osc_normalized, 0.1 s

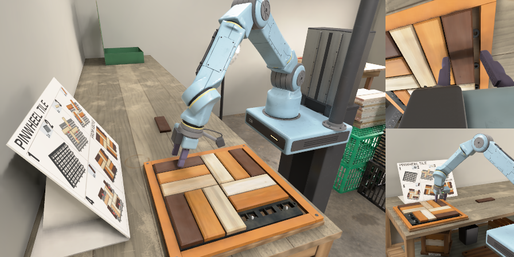R 624 290 918, 31 0 -95, 0 -100 0, 52. Base. Camera 777 847 1304, -29 -85 -44, -95 32 0

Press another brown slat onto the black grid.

[0.002, -0.018, -0.003, -0.007, -0.002, 0.006, 0.27, 0.000, 0.000, 0.000]
